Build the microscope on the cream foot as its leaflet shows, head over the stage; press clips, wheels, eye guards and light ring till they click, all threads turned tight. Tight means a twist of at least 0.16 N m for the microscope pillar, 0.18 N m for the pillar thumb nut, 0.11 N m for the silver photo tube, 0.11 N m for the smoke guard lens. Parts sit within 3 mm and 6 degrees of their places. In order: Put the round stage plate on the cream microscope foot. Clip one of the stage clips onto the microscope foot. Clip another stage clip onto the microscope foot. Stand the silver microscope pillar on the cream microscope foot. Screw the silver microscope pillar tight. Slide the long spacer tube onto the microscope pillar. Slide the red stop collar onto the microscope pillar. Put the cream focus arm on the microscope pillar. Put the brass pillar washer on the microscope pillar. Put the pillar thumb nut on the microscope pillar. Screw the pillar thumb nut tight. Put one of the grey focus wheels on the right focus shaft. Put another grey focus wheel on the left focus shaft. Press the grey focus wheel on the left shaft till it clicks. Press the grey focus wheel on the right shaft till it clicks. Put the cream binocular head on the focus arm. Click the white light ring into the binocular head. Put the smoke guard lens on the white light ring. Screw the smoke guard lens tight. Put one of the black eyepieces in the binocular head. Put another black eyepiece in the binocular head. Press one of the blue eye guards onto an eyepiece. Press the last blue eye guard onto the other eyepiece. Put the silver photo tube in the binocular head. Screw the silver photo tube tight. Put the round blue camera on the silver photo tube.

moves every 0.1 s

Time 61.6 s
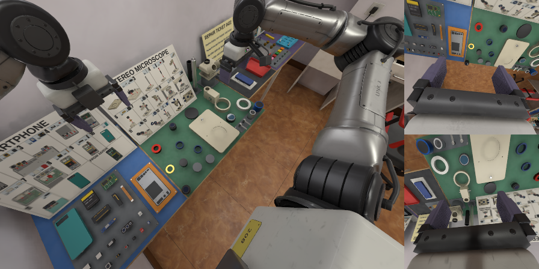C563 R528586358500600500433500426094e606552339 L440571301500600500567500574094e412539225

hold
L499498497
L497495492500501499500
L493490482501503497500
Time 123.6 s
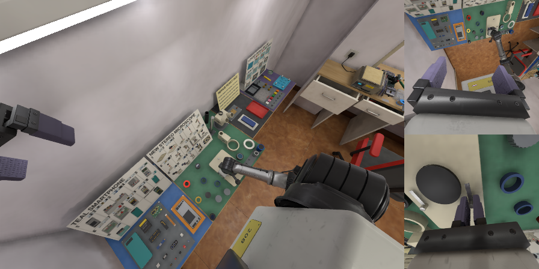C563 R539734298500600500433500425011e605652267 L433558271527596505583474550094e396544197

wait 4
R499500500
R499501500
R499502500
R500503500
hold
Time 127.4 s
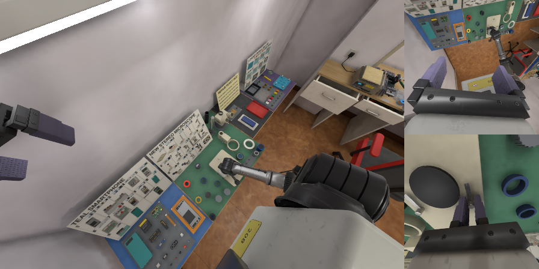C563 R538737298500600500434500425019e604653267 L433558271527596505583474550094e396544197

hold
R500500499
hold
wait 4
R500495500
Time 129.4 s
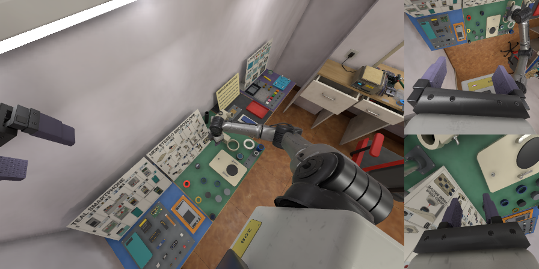C563 R523702345502600493558493419045e595635316 L433558272527596505583474550094e396544197

R489468561503458502500e482478531
R492467560503460502500
R495467560504463502500
R499472554503468502500
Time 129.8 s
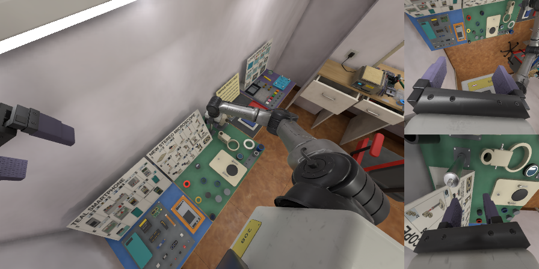C563 R520688370501600499592498461045e588625328 L433558272527596505583474550094e396544197

R501480544502475502500
R502490528501485501500
R501498514501493500500
R500502504
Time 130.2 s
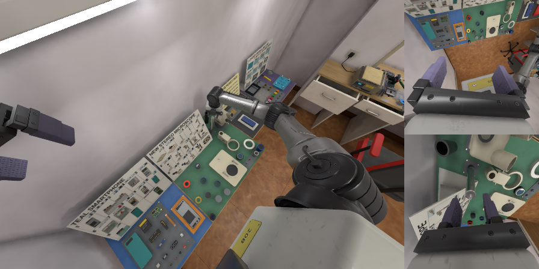C563 R521684381500600500598500480045e585621333 L433558271527596505583474550094e396544197

R500502501
hold
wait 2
R500504500
R500510500
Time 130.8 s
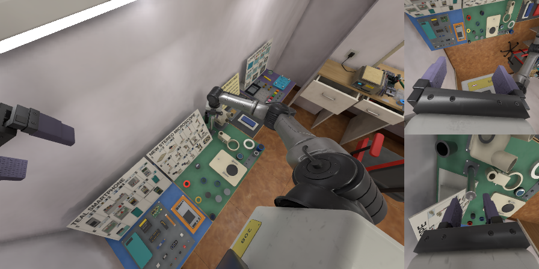C563 R521685381500600500598500480045e584621333 L433558272527596505583474550094e396544197

R499518500
R499523501
R499525501
R499523500
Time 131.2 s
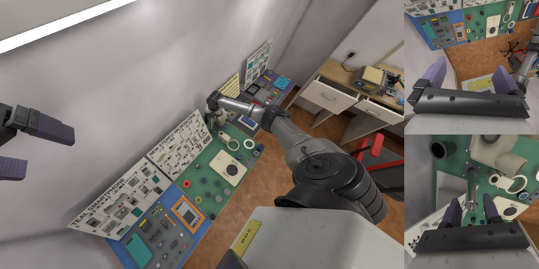C563 R520694381500600500598500480045e581624331 L433558272527596505583474550094e396544197

R500517500
R500511500500500501500
hold
hold
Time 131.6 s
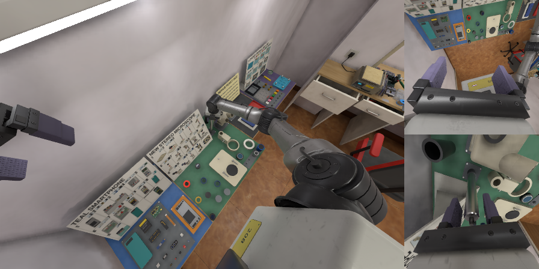C563 R520699381500600500598500480045e579626330 L433558271527596505583474550094e396544197

hold
R500500500500500500466
hold
hold
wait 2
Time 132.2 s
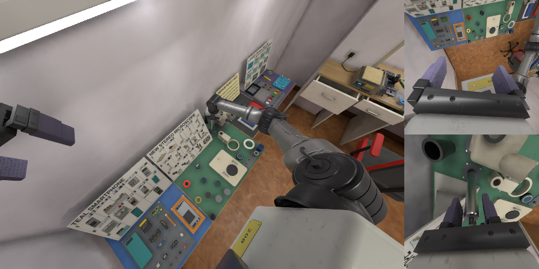C563 R520699381500600500598500480037e579626330 L433558272527596505583474550094e396544197

hold
hold
hold
hold
hold
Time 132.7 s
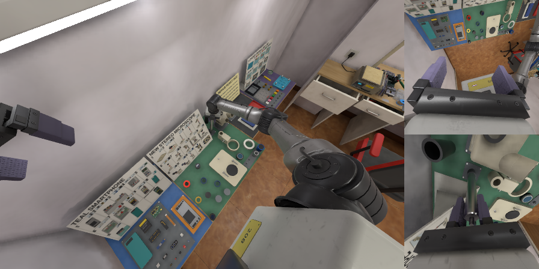C563 R520699381500600500598500480024e579626330 L433558271527596505583474550094e396544197

R500495500
R500489500
R500479501
R500472500500499500500
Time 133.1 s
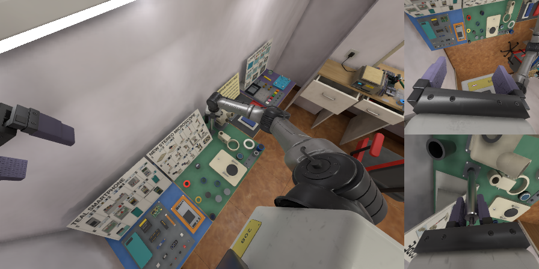C563 R520695381500600500598500480024e580625331 L433558271527596505583474550094e396544197

R501466494500496500500
R503465485500491500500
R507470470500481500500
R509478456500471500500
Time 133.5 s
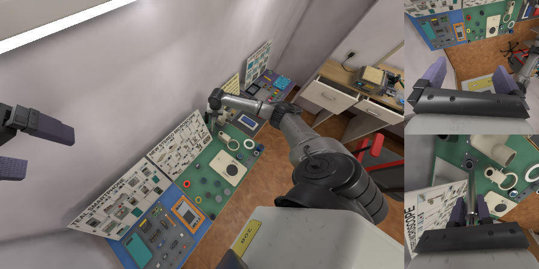C563 R521682375500600501600500494024e590619332 L433558272527596505583474550094e396544197

R512488445499464499500
R512496441499461499500
R512503440499460500500
R513508440499459500500
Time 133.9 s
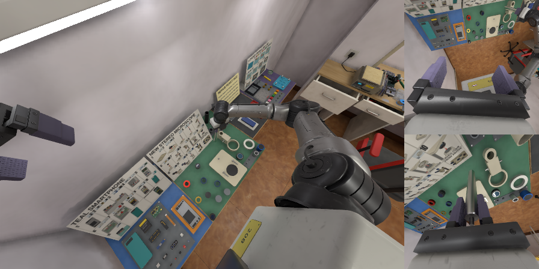C563 R527679348500600501586500552024e602613331 L433558271527596505583474550094e396544197

R513512441499459500500
R512514444499460500500
R510517451499465500500
R508518462499472500500
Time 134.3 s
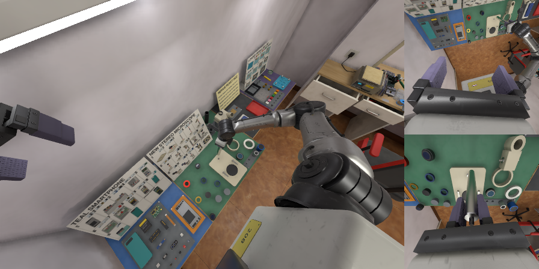C563 R531686327500600500548500588024e608612328 L433558271527596505583474550094e396544197

R504515477499483500500
R502510489500492500500
hold
R501501499
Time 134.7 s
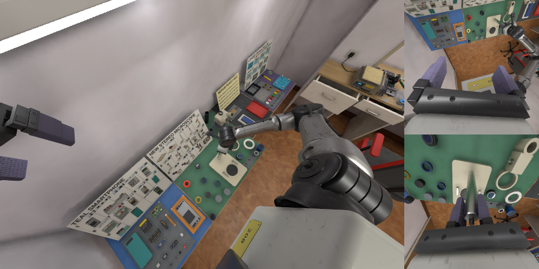C563 R532690322500600500537500593024e608614327 L433558271527596505583474550094e396544197

R500499501500500500500
hold
hold
R500499500
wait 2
R500501500
R500504500
R501506500
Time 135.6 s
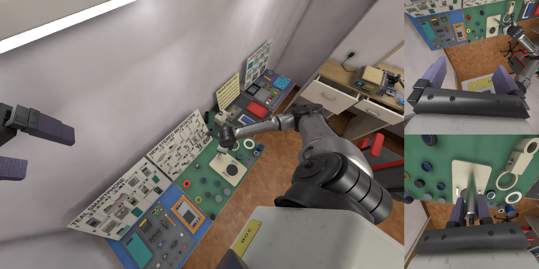C563 R532691322500600500537500593024e608614327 L433558271527596505583474550094e396544197

R501506500
R500504500
R500502500
R500502500
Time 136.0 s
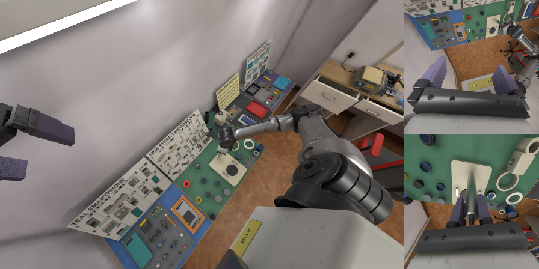C563 R532692322500600500537500593024e608615326 L433558272527596505583474550094e396544197

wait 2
R500500500
R500498500
R500497500
hold
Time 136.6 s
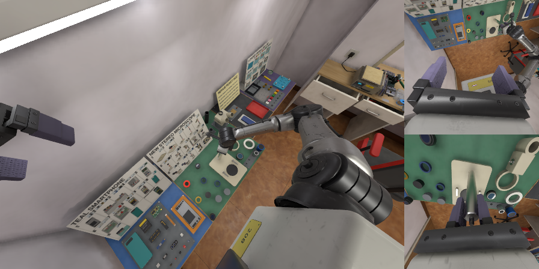C563 R532692322500600500537500593024e608615326 L433558271527596505583474550094e396544197

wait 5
R499499500
R498500500
R499502501
R500504501
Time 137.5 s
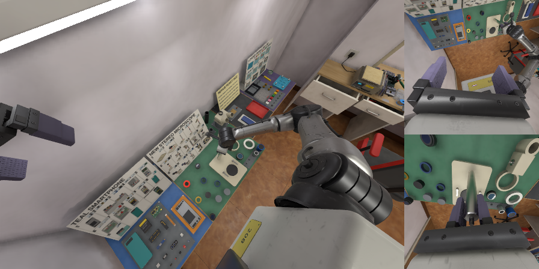C563 R532692322500600500537500593024e607615326 L433558271527596505583474550094e396544197

hold
hold
R500499500
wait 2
R500501500
R500503500500504500500
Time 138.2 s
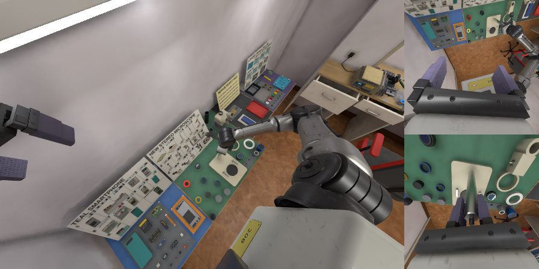C563 R532693322500600500537500593024e607615326 L433558272527596505583474550094e396544197

R500503500500524500500e502509493
R500501499500547500500
R500500499500559500500
R499500499500561500500
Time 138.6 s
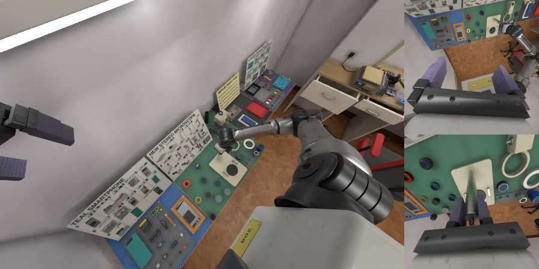C563 R532693323500600500580500560024e608619323 L433558272527596505583474550094e396543197

R499500499500561500500e504515483
R499500499500561500500
R499500499500562500500
R499500499500562500500
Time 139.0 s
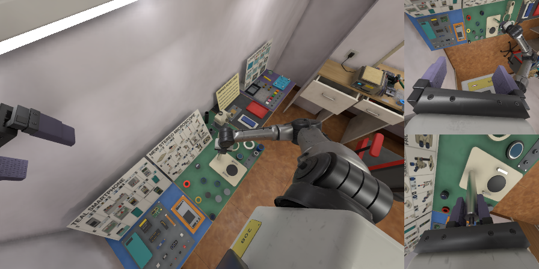C563 R532694323500600500597500477024e610626316 L433558272527596505583474550094e396544197

R499500499500561500500e502522475
R498500500500561500500
R498500500500561501500
R498500500500562501500
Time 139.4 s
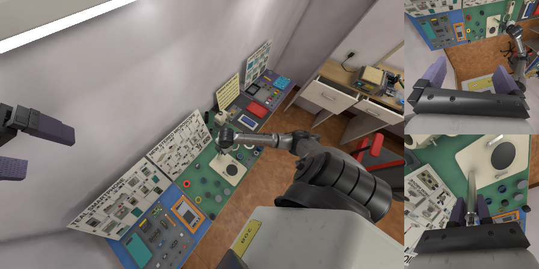C563 R532694323500600500545500411024e610634305 L433558271527596505583474550094e396544197

R498500500500562501500e493528463
R498500500500562501500
R498500501500561501500
R499500501500561501500
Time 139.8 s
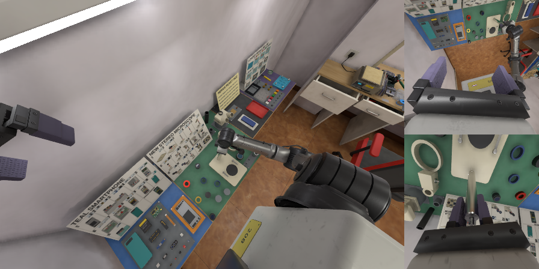C563 R532694323500600500460500409024e606645290 L433558271527596505583474550094e396544197

R499500501501562501500
R499500501501562501500
R499500501501562501500
R499500501500561501500
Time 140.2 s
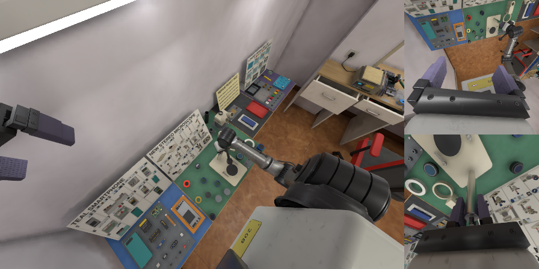C563 R532694323500600500404500473024e596655273 L433558271527596505583474550094e396544197

R499500501500561501500
R499500501500561500500
R500500501500562500500
R500500501500562500500
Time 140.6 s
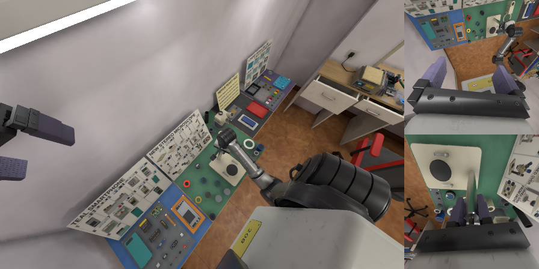C563 R532694323500600500418500557024e579661258 L433558271527596505583474550094e396544197

R500500500500561500500
R500500500500561500500
R500500500500561500500e450498477
R500500499500561501500e467497486
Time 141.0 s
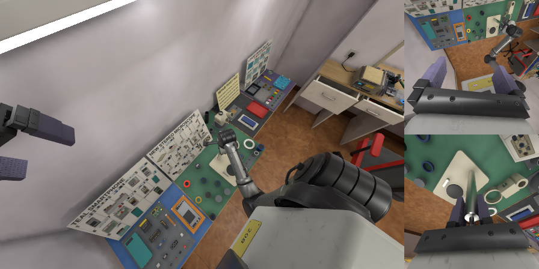C563 R532694323501600500492500600024e558662246 L433558271527596505583474550094e396544197

R500500499500561501500e485498494
R499501499500558501510e500500499
R499501499500541500508e502500500
R499500499500521500500
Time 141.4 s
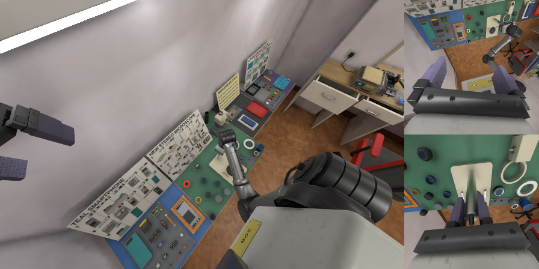C563 R532694322501600500564500577024e554661245 L433558272527596505583474550094e396543197

hold
R500500500
hold
R500500500500500500500
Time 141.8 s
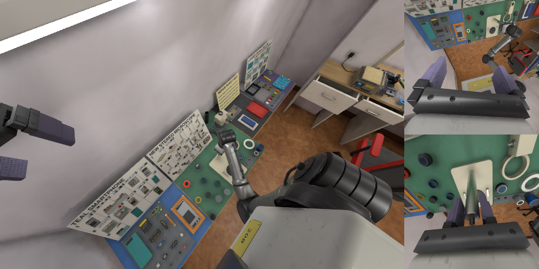C563 R532694322501600500568500573032e553661245 L433558272527596505583474550094e396544197

hold
hold
hold
R500500501500476500500
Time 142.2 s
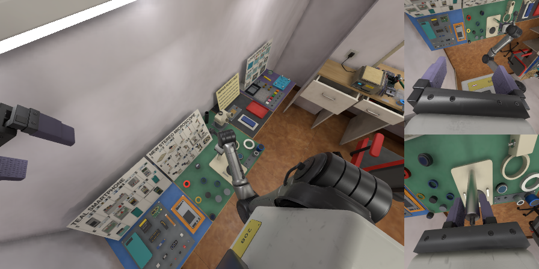C563 R532694322500600499567500574032e553661245 L433558271527596505583474550094e396544197

R500500501500453500500e542504516
R502500501500441500500
R501500500500440501500
R499500499500440501500e550497528
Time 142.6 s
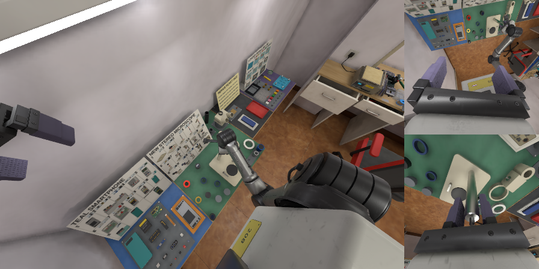C563 R532694322500600500491500600032e571662252 L433558271527596505583474550094e396544197

R500500500500440500500
R501500500500440500500
R500500500499440500500
R500500500499440500500e540483541
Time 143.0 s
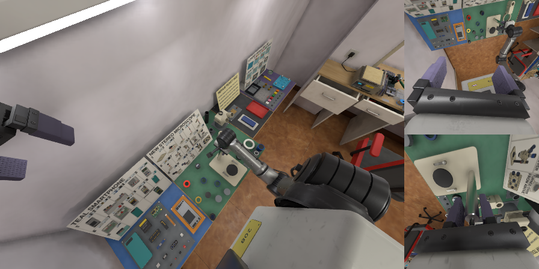C563 R532694322501600501419500558032e590658266 L433558271527596505583474550094e396543197

R500500501499440501500
R501500500499440501500
R500500499500440500500
R500499500500440500500
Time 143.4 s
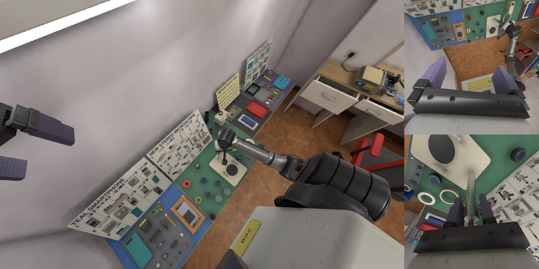C563 R532694322500600501403501476032e603650283 L433558271527596505583474550094e396543197

R500499501500440500500
R500500501499441500500
R500500500499441500500
R500500500499441501500
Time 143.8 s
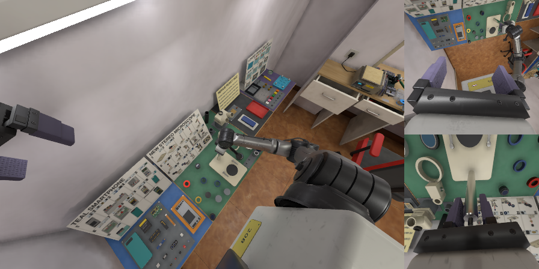C563 R532694322500600500454500411032e609639299 L433558272527596505583474550094e396544197

R500499500500440501500
R500499500500440500500
R500500500500441500500
R500500500499441500500
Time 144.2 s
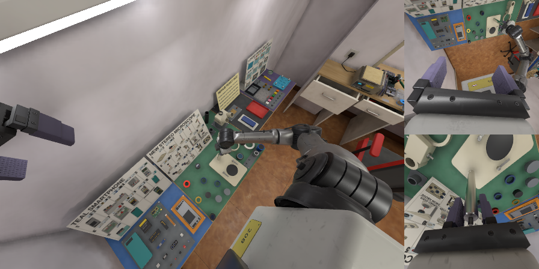C563 R532694322500600500536500407032e611629312 L433558272527596505583474550094e396543197

R500500500500440500500
R500499500500440500500
R500500500500441500500e497486515
R500500500499441500500
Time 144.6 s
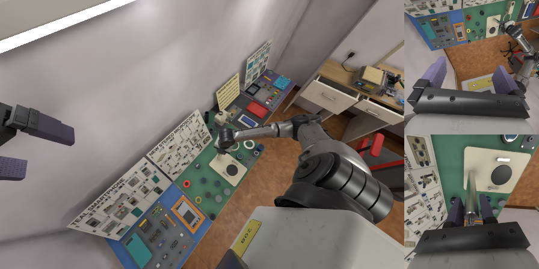C563 R532694322500600500590500456032e609622320 L433558272527596505583474550094e396543197

R500500500499440500500
R500499501500440500500
R500500500500441500500
R500500500500441500500
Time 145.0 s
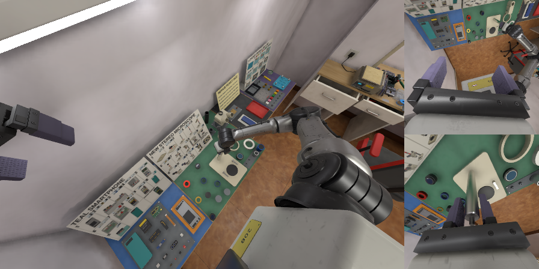C563 R532694322501600500588500548032e607617325 L433558271527596505583474550094e396543197

R500500500500440500500
R500499500500440500500
R500500500499443500478
R500500500499460500500
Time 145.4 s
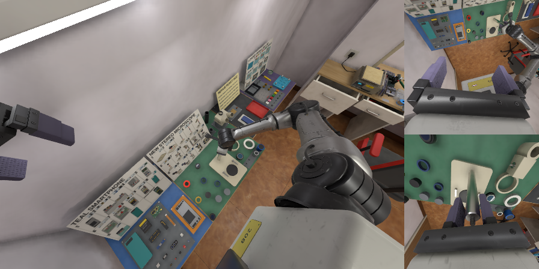C563 R532694322501600500532500595032e605613329 L433558271527596505583474550094e396543197

hold
R500500500500516500500
R500500499500543500500e505508492
R500500499500556500500
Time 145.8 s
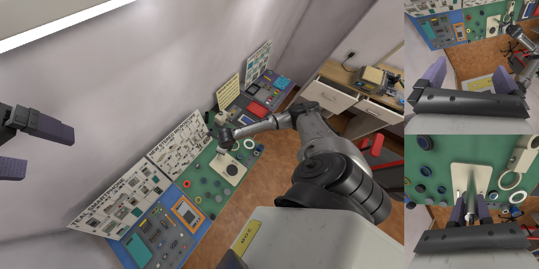C563 R532694323501600500544500590025e605613329 L433558272527596505583474550094e396543197

R500500499500559500500
R500500499500559500500
R500500499500559500500
R500500499500559500500
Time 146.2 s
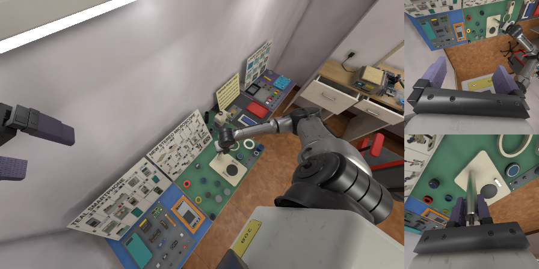C563 R532694322500600500598500517025e607617325 L433558272527596505583474550094e396544197

R500500499500559500500e505514486
R500500499500559500500
R500500499500558500500
R500500499500558500500
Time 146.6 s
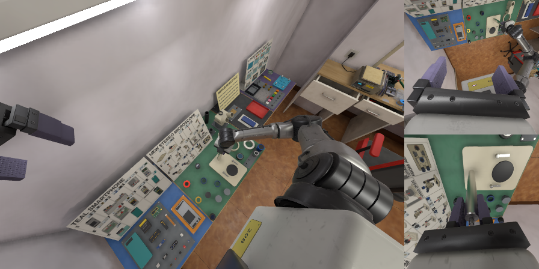C563 R532694322500600500579500439025e610622319 L433558271527596505583474550094e396543197

R500500499500559500500
R500500499500559500500e503519478
R500500499500559500500
R500500499500559500500
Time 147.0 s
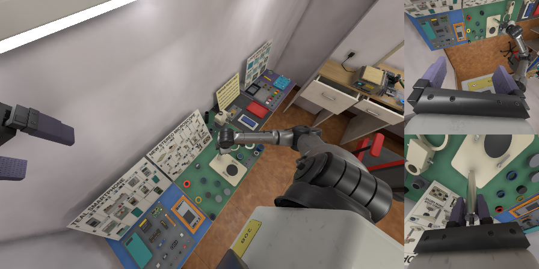C563 R532694323500600500507500400025e611630311 L433558272527596505583474550094e396543197

R500500499500558500500
R500500499500558500500
R499500499500559500500e494527465
R499500499500559500500
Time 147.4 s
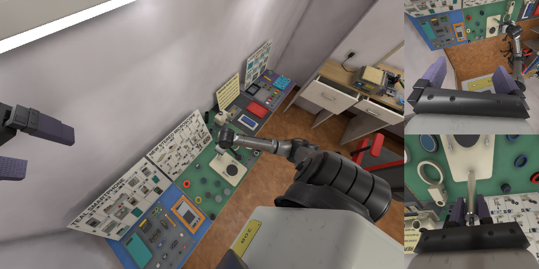C563 R532695323500600500430500428025e610639299 L433558271527596505583474550094e396544197

R500500499500559501500
R500500499500559501500
R499500499500559501500
R499500499500559500500
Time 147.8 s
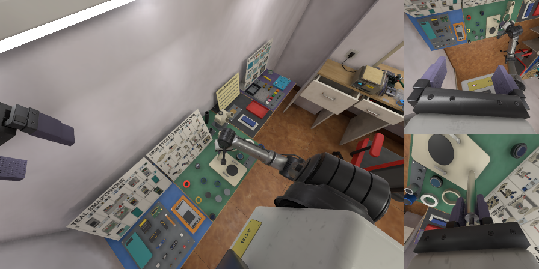C563 R532694323500600500400500504025e603650283 L433558272527596505583474550094e396543197

R499500499500558500500
R500500499500558501500
R499500499500559501500
R499500499500559500500
